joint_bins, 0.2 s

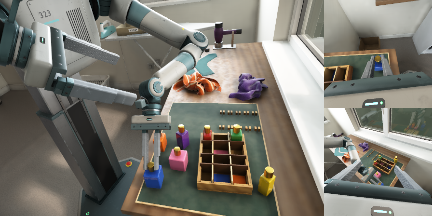R joints 46 57 -22 141 -90 73 28, 475 -162 459, 36 71 -60, 74 -61 -28, 128. L joints 55 24 -97 118 -154 50 39, 452 -119 109, 25 -64 -72, -93 -36 0, 23. Torso joints 811. Camera 775 -442 636, -49 67 -56, 85 50 -15

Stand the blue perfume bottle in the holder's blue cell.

129 128 128 128 128 128 128 255 145 136 127 121 150 112 118 26 127
